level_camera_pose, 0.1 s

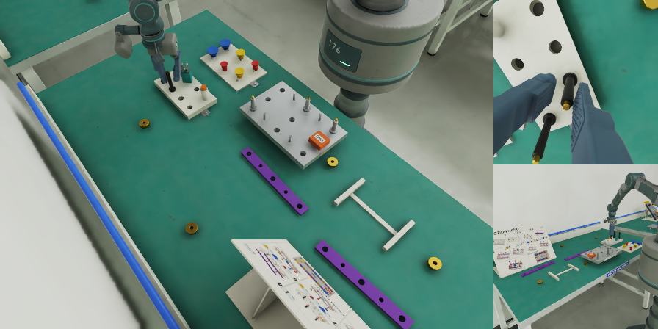R -282 759 825, 0 100 0, -100 0 1, 25. Base. Camera 1652, -3 84 54, 100 3 0
R429690456500600500400500501025 B500500500

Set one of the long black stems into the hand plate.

R430695456500600500400500501025
